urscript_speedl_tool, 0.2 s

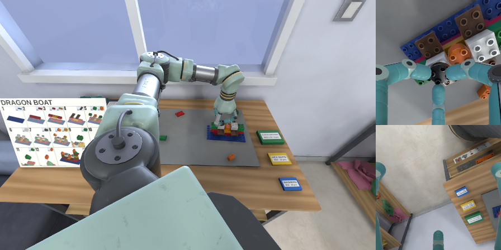R 423 229 -9, 0 100 0, -51 0 86, 142, tips 0 -82 147, 71 41 147, -71 41 147. L 159 521 518, -1 100 -1, 100 1 -9, 22, tips 0 19 132, 17 -9 132, -17 -9 132. Base. Head 59 46. Camera 612, 0 72 69, 100 0 0

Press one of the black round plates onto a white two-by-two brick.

speedl(in_tool([0.000, 0.000, 0.000, 0.00, 0.00, 0.00]), a=5) # right
rq_move(0) # right
set_thumb([0.000, 0.000, 0.000]) # right
set_index([0.000, 0.000, 0.000]) # right
set_middle([0.000, 0.000, 0.000]) # right
speedl(in_tool([0.002, 0.005, 0.001, 0.00, 0.00, 0.00]), a=5) # left
rq_move(241) # left
set_thumb([0.000, 0.000, 0.000]) # left
set_index([0.000, 0.000, 0.000]) # left
set_middle([0.000, 0.000, 0.000]) # left
set_base([0.000, 0.000, 0.00])
set_head([0.00, 0.00])
